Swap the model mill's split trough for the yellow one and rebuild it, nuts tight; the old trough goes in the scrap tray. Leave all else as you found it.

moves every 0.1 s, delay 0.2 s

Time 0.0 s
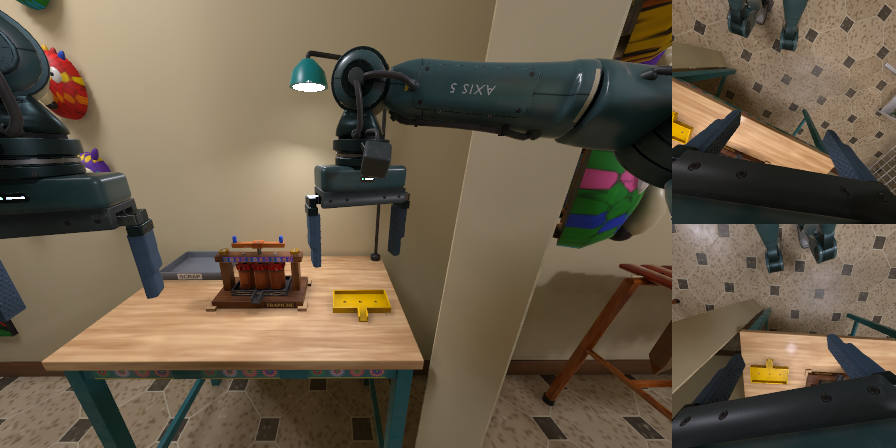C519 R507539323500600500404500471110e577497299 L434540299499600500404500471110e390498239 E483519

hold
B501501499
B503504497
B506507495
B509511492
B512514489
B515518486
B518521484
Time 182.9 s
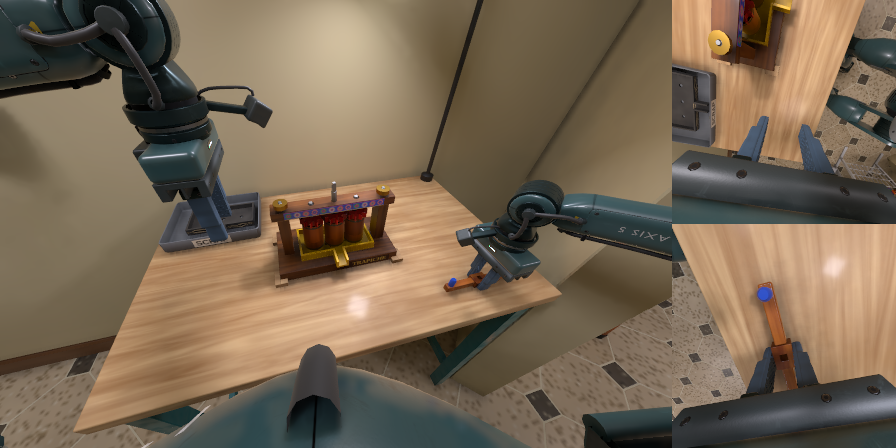C542 R579609322500600500476499597023e628539266 L459555309500600499523499403042e390511279 E496542

R487476504
R474473508e490488521
R464472512
R458473513
R456474513
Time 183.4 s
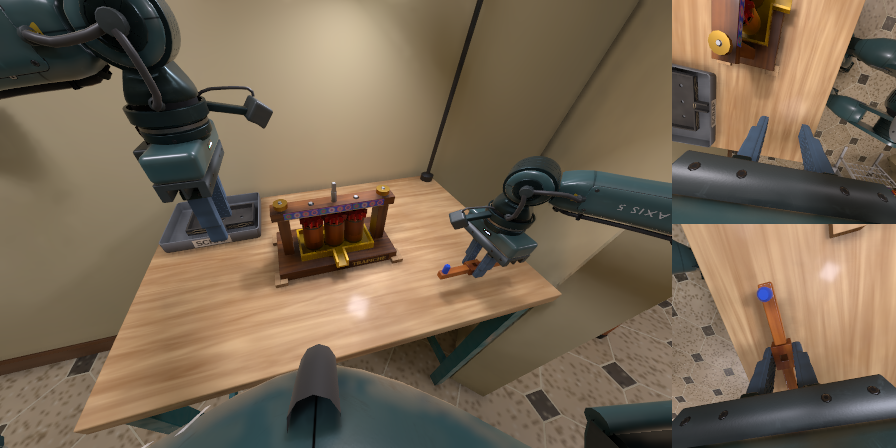C542 R569597325500600501476499597023e624535274 L459556309500600500523499403042e390511279 E496542

R455473514
R456473514
R456473514e468482530
R457473514500500500500e465481528
R456474514e463483526
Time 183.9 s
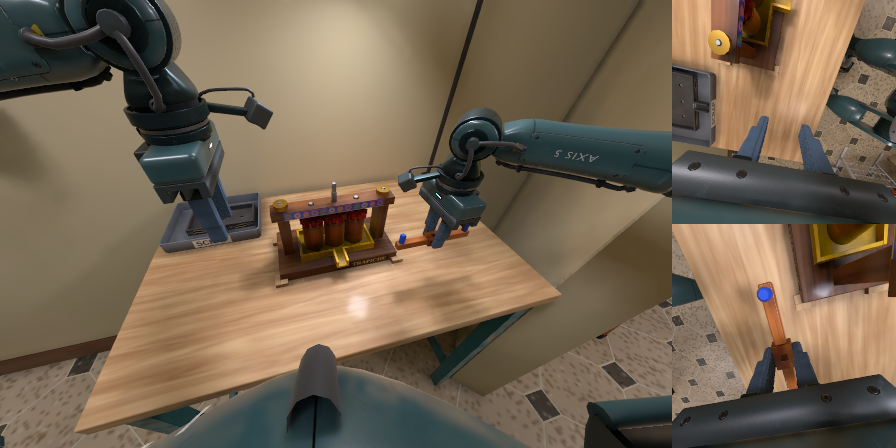C542 R545582333500600500476500597023e609527292 L459556309500600499523499403042e390511279 E496542

R456474515e461484523
R456473515
R456473514
R456473514
R456473514
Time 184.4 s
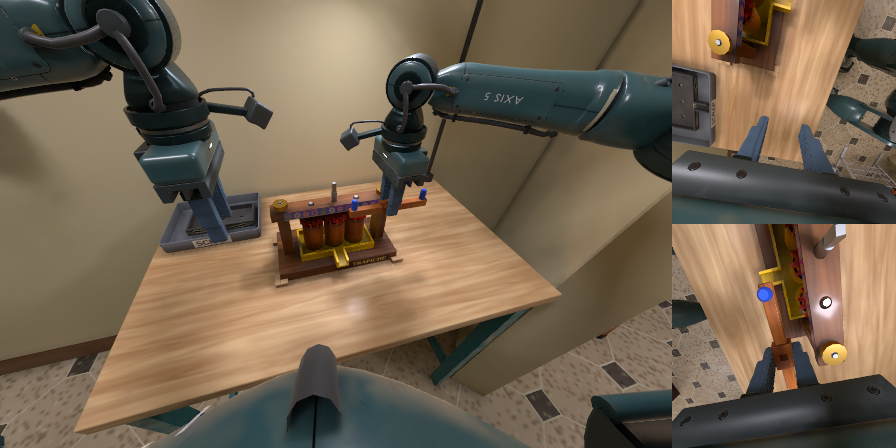C542 R521567341500600500476500597023e586518305 L459556309500600499523499403042e390511279 E496542

R457475514
R462481512
R471489510
R484499506
R495507502
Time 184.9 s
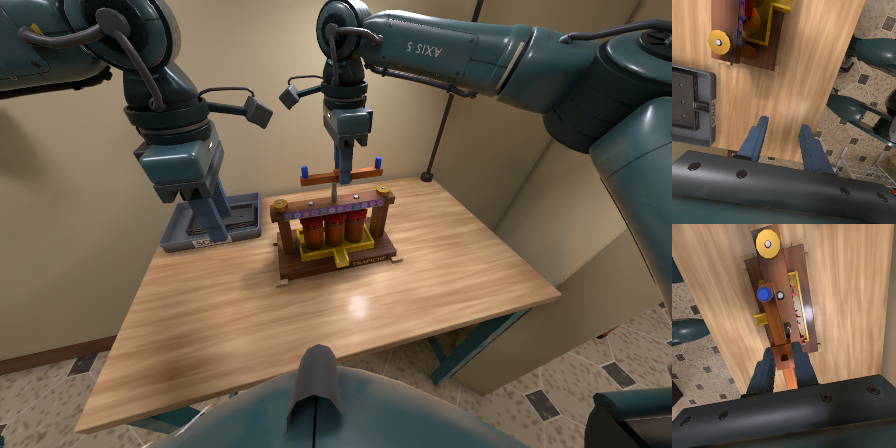C542 R500556347500600500476500597023e563513309 L459556309500600500523499403042e390511279 E496542

R500508500
hold
hold
hold
hold
R501502499
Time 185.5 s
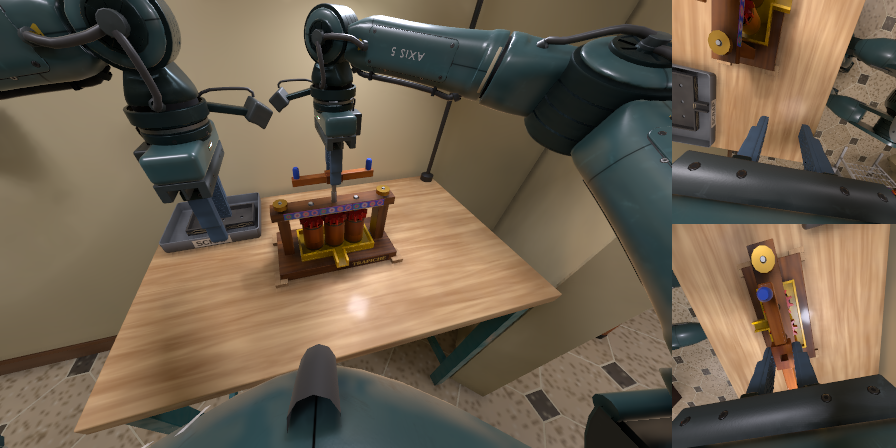C542 R498558348500600500476500597023e562514310 L459556309500600500523499403042e390511279 E496542

R501504499
R500505500
R500505500
R500505500
R500505500
R500505500
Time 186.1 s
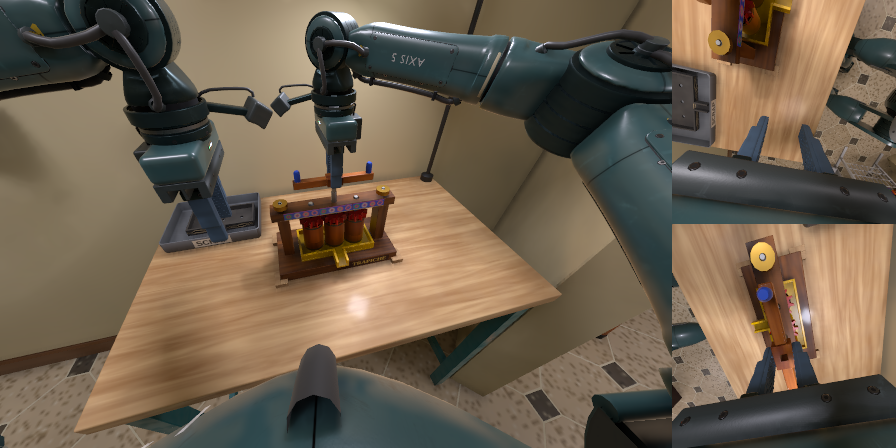C542 R498560347500600500476500597023e563516310 L459556309500600499523499403042e390511279 E496542

R500505500
R500505500
R500506500
R500506500
R500505500
